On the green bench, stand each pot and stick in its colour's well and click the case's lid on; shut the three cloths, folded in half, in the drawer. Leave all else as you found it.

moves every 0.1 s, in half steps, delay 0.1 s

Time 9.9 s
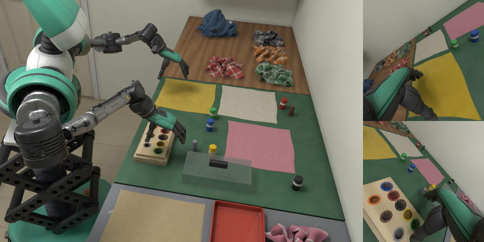C537 R494682461501600500599499516096t515488623i521606624m504606625r487607622l472604602e428621382 L498678559500600499401500485096t515512623i521394624m504394625r487393622l472396602e423666614

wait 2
Ri501500500r500489501l500498501
Ri502500500m501500500r500458494l502476507
Rm502500500r502437467l506446496
Rm502500500r503451448l507440468
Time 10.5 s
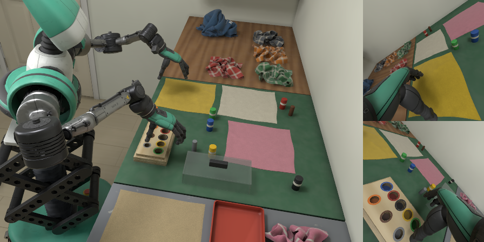C537 R494682461501600500599499516096t515488623i523605624m505606625r488560612l474574609e428621382 L498678559500600499401500485096t515512623i521394624m504394625r487393622l472396602e423666614

Ri501500500r502479458l505464455
Rl501490466
Rl500501485
Ri500498501r500501495
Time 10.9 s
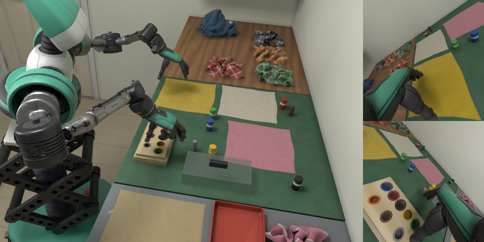C537 R494682461501600500599499516096t515488623i524605624m506606625r490539570l478538564e428621382 L498678559500600499401500485096t515512623i521394624m504394625r487393622l472396602e423666614

R500500500500498500500t500506501i500491501m500494500l501501497
R504498500500496500500t500511501i500486501m500488500
R508496501500490500500t500512501i500488500m500488500l500500499
R512496503500484500500t500513500i500490500m500488500
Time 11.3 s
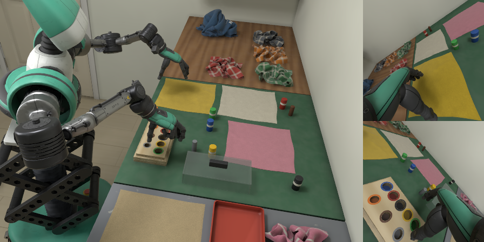C537 R494682461501600500598499518083t515496624i524593626m506597625r490540566l479539560e428621382 L498678559500600500401500485096t515512623i521394624m504394625r487393622l472396602e423666614

R516496504500478500500t500512500i500489500m500488500
R520494504500474500500t500513500i500489500m500488500
R522494505502472500500t500502500i500501500m500499500
R522494505502470500500t500511499i500497499m500496499r500500499l501500499
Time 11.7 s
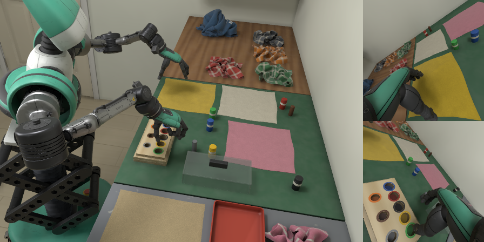C537 R498681462501600500594500534055t515511624i524580626m506583625r490540566l478539560e428622382 L498678559500600500401500485096t515512623i521394624m504394625r487393622l472396602e423666614

R522494505500470500500t500501500i500497500m500497500r500500501l501500500
R522494505500472500500t500503500m500495500r500500501
R522496505500472500500t500504500i500498500m500498500r500501500
R522496505502472500500t501516498i499493499m500493499r500500497l500500498
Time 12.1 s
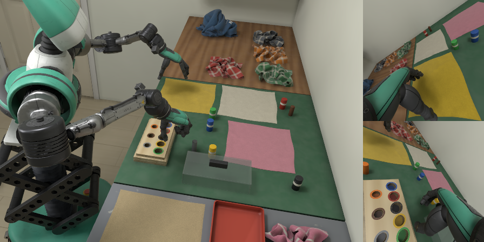C537 R502680463500600500585500553049t515515624i524578626m506580625r490540566l479539560e429621383 L498678559500600500401500485096t515512623i521394624m504394625r487393622l472396602e423666614

R520498504502472500500t500500501i500499500m500498500r500500499l499500500
R520498504500472498500t500495500i500502500r500500501l500500501
R522500505500470498500
R524500505500470500500t500497500
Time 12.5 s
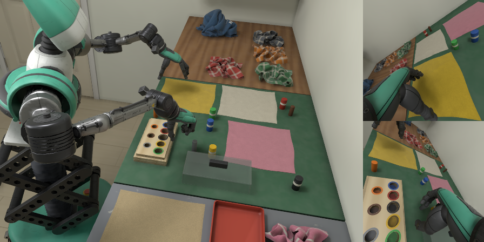C537 R507680464500600500572500569044t515518624i523577625m506577625r490540566l479539560e432619385 L498678559500600500401500485096t515512623i521394624m504394625r487393622l472396602e423666614

R526502505500472500500
R525502507500472500500
R525504507500472500500
R524504505500470500500
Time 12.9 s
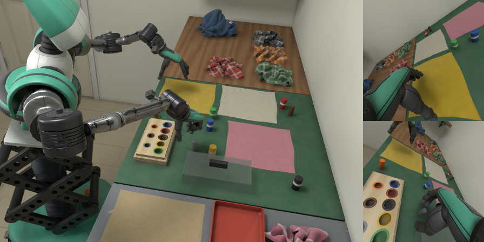C537 R512680465500600500556500583046t515516624i523578625m506577625r490540566l479539560e438619388 L499678559500600500401500485096t515512623i521394624m504394625r487393622l472396602e423666614

R524506505502470500500
R526506505502472498500
R523506507500474498500
R521504507500476498500
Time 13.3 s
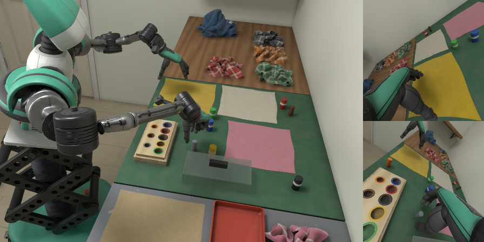C537 R518681466500600500536500593046t515516624i523578625m506577625r490540566l479539560e446620393 L499678559500600500401500485096t515512623i521394624m504394625r487393622l472396602e423666614

R515504506500482500500
R510502503500488500500
R504500500500494500500
hold
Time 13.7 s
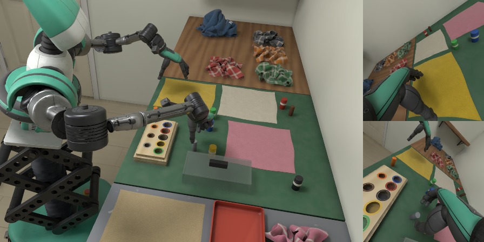C537 R520682467500600500527500596046t515516624i523578625m506577625r490540566l479539560e449621396 L499678559500600500401500485096t515512623i521394624m504394625r487393622l472396602e423666614

hold
R500500500500500500500t500501500
R500502500t500506500i500495500m500495500
R500506500
R498512498i500495500m500495500
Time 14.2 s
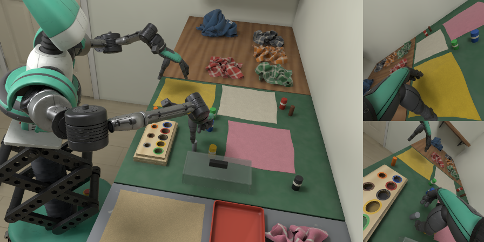C537 R520682467500600500526500596040t515519625i523575625m506575625r490540566l479539560e449621396 L499678559500600499401500485096t515512623i521394624m504394625r487393622l472396602e423666614

R498516496t500503500i500499500m500499500l500500499
R500520496t500509498i500496499m500496499r500500498l500500498
R500524498t500501500i500499500m500499500r500500499l501500500
R500524498t500498500m500500501r500500501l500500501
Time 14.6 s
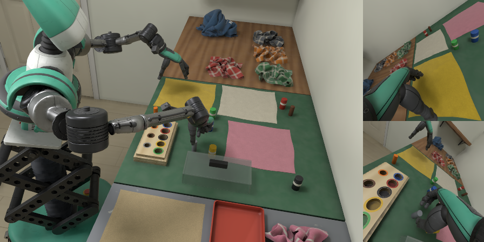C537 R520686466500600500526500596029t515526624i523571625m506570625r490540565l479539559e450622396 L498678559500600500401500485096t515512623i521394624m504394625r487393622l472396602e423666614

R500520498m500502501r500500501l500500501
R500512498
R500506500
hold
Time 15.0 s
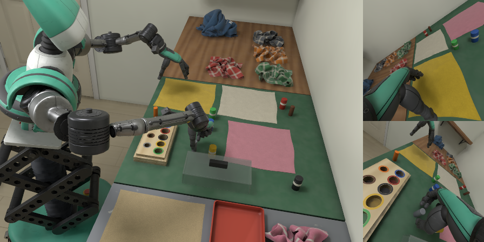C537 R520690466500600500527500596034t515523624i523572625m506572626r490540566l479539560e450624396 L499678559500600500401500485096t515512623i521394624m504394625r487393622l472396602e423666614

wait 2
Rt500505500i500496500m500494499
hold
Ri500496500m500495500
Rt500503500i500496500m500496500
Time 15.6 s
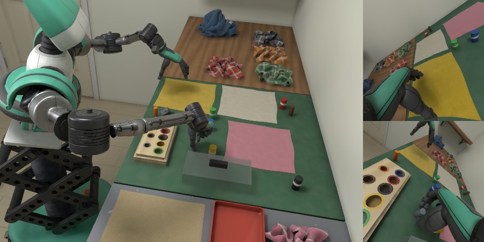C537 R520690466500600500526500596026t515526624i523569625m506567625r490540566l479539560e450624396 L499678559500600499401500485096t515512623i521394624m504394625r487393622l472396602e423666614

Rt500503500i500496500m500496500
Rt500503500i500496500m500495500
Rt500504500i500496500m500496500
Ri500496500m500495500
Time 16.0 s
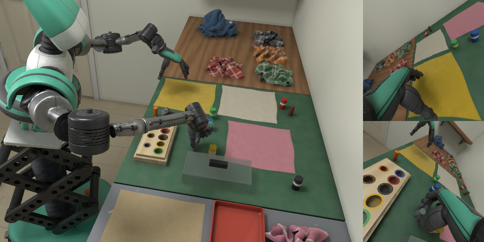C537 R520690466500600500526500596018t515530624i523564625m506562625r490540566l479539560e450624396 L499678559500600499401500485096t515512623i521394624m504394625r487393622l472396602e423666614

Rt500504500i500495500m500495500
Rt500499500i500495500m501500500
Ri500495500m500501500
Rt500505499i500499500m500497499
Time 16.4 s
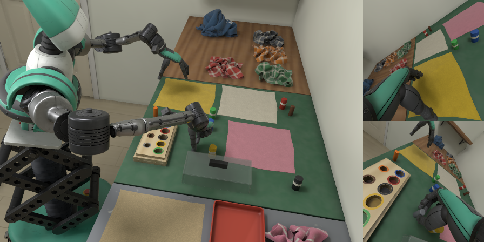C537 R520690466500600500526500596013t515530625i524558626m506559626r490540566l479539560e450624396 L498678559500600499401500485096t515512623i521394624m504394625r487393622l472396602e423666614

Rt501512497i499498499m500494498r500500497l500500498
Rt501511497m500495498l501500497
Rt501510497i499496498r500500497
Rm499494498r500500497l501501497
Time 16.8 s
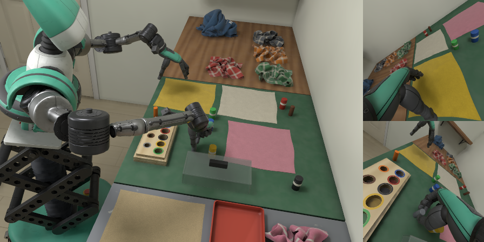C537 R520690466500600500526500596011t516533624i523559626m507558625r490540564l479539558e450624396 L499678559500600499401500485096t515512623i521394624m504394625r487393622l472396602e423666614

Rt500510497r500500497
Rr500500497l500500498
Ri499495498m500494497r500500497l500500498
R500498500t501511497l500500498
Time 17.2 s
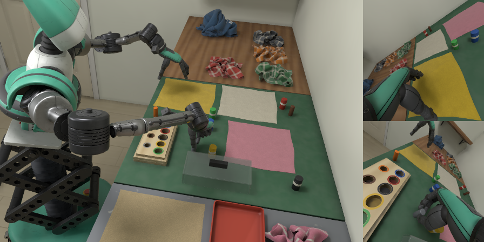C537 R520690466500600500526500596010t516533624i523559625m506558626r490540560l479540555e450624396 L499678559500600499401500485096t515512623i521394624m504394625r487393622l472396602e423666614

R498492500r500501497l500501498
R498480500l500501498
R500468500t500512496
R496458500r499501499l500501499
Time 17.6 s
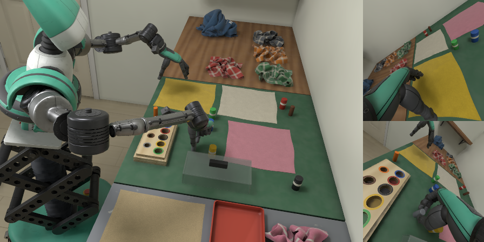C537 R520688466500600500526500596010t516533624i523558625m506558625r490541557l478541552e450623396 L499678559500600499401500485096t515512623i521394624m504394625r487393622l472396602e423666614

R488450499m500494497
R468456498500498500500i499494498m500493497r500502499
R438472496500494500500t500512496 L498498500
R418488494500492500500t500513496
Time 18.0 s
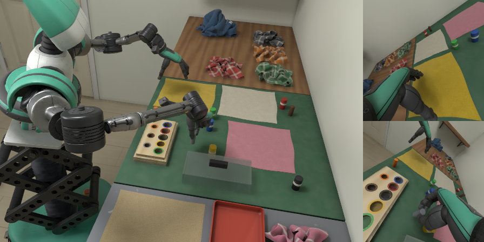C537 R518679466500600500526500597010t516533624i523559625m507558625r490542556l478542551e447621394 L499678559500600499401500485096t515512623i521394624m504394625r487393622l472396602e423666614

R410494493500492500500
R410498493500492502500
R410500493500492502500
R410500493500492502500
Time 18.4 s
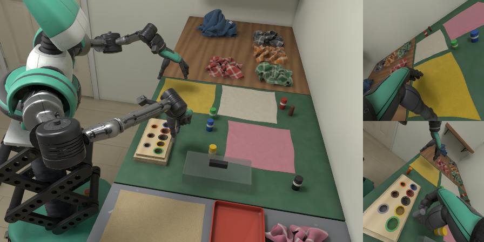C537 R498678465501600500520500598010t515533624i523559625m507558625r490543556l478542551e433627383 L498678559500600499401500485096t515512623i521394624m504394625r487393622l472396602e423666614

R410500493500492502500
R424504495500492502500
R450512498
R476514499
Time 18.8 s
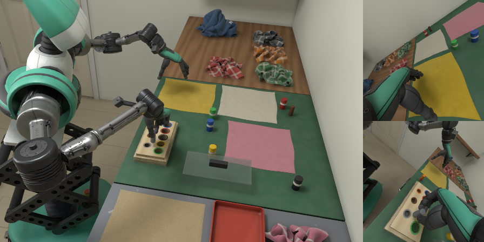C537 R482678463500600500515500599010t515533624i523559625m507558625r490543556l478542551e424636378 L498677559500600499401500485096t515512623i521394624m504394625r487393622l472396602e423666614

R492512499
R498508500
hold
hold
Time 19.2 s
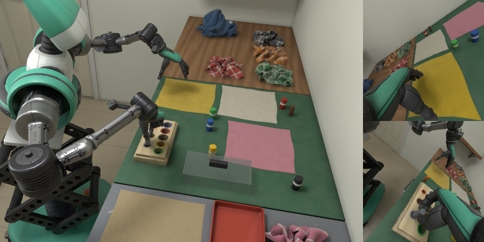C537 R479681463500600500515500599010t515533624i523559625m507558625r490543556l478542551e423639377 L498678559500600499401500485096t515512623i521394624m504394625r487393622l472396602e423666614

hold
R500502500
R498504500
R498506500
R498510500
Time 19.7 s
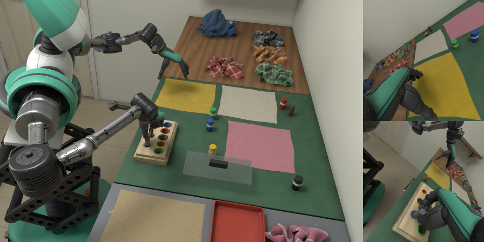C537 R479682463500600500515500599010t515533624i523559625m507558625r490543556l478542551e422639377 L498678559500600499401500485096t515512623i521394624m504394625r487393622l472396602e423666614

R500512500
R500512502t501513496m499492496
R500512502
R498514500
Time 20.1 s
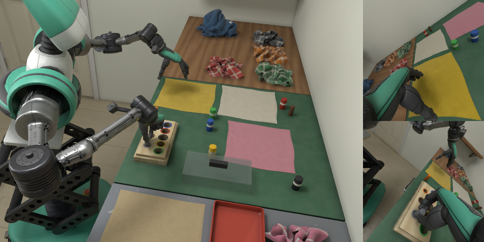C537 R479684463500600500515500599010t516533624i523559625m507558625r490543556l478542551e422639377 L498678559500600500401500485096t515512623i521394624m504394625r487393622l472396602e423666614

R498514500
R500512500
R500508500
R500506500
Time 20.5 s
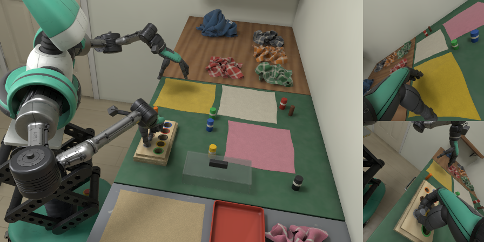C537 R479687463500600500515500599010t516533624i523559625m506558625r490543556l478542551e422640377 L498678559500600500401500485096t515512623i521394624m504394625r487393622l472396602e423666614

hold
hold
Rt500510498i499495499m500494498
Rt500503499i500498499m500498499
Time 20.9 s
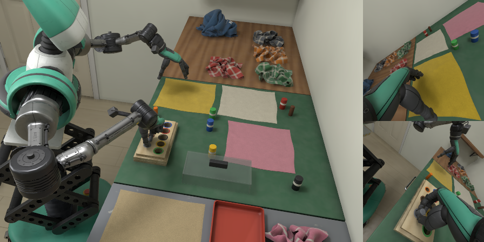C537 R479687463500600500515500599010t516533624i523558625m506558625r490543556l478542551e422640377 L498677559500600499401500485096t515512623i521394624m504394625r487393622l472396602e423666614

Rt500499500i500501500m500501500
Ri500502500m500501500
Rt500499500i500502500m500502500
Rt500498500i500503500m500503500
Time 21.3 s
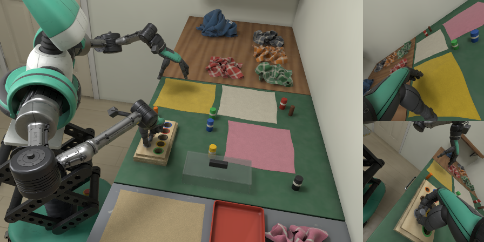C537 R479688463500600500515500599013t516531624i523560625m506559625r490543556l478542551e422640377 L498678559500600499401500485096t515512623i521394624m504394625r487393622l472396602e423666614

Rt500494500i500506500m500508500r500499501l500499501
Rt500491500i500510500m500511500r500499502l501498503
Rt500494500r500498506l501498505
Rr500499504
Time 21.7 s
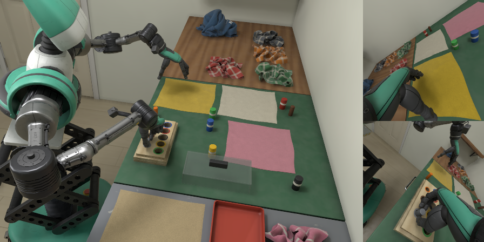C537 R479688463500600500515500599026t516525624i524567625m506567625r490542557l478540552e422640377 L498678559500600499401500485096t515512623i521394624m504394625r487393622l472396602e423666614

Rr500497504
Rr500498503l500500502
Rr500499503
Rl500500502
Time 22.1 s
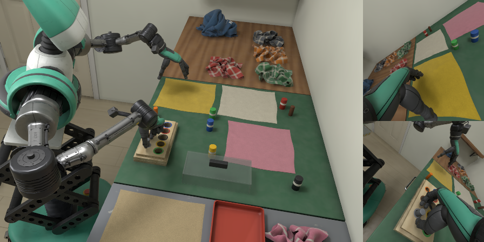C537 R479688463500600500515500599033t515523624i524571625m506571625r491539563l479539557e422640377 L498678559500600499401500485096t515512623i521394624m504394625r487393622l472396602e423666614

Rl500500502
Rr500501501
hold
R500498500t500497500i500503500m500503500r500501501
R500494500t500495500i500505500m500505500
R500486500
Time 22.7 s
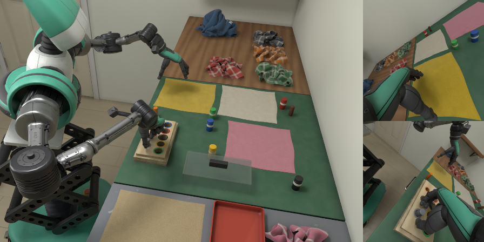C537 R479687463500600500515500599036t515521624i524573625m506573625r491540565l478539559e422640377 L498678559500600499401500485096t515512623i521394624m504394625r487393622l472396602e423666614

R500474500
R502462498
R514458498500504500500
R532460498500510500500
